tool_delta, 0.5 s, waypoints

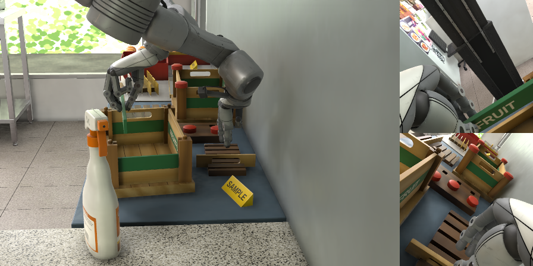R 72 456 1267, 0 100 7, -5 -7 100, 13, tips 16 36 134, 26 65 136, 7 65 135, -11 44 71. L -182 361 1242, -11 99 -2, 97 11 20, 2, tips 17 -41 134, 26 -59 135, 7 -60 135, -11 -46 60. Base. Camera 1336, 0 33 94, 100 -1 0

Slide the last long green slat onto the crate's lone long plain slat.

R500501500500500499501t500500500i500499500m500500500r500500500 L499500506500499500498t502484494i497508497m499508496r500501501 B500500500
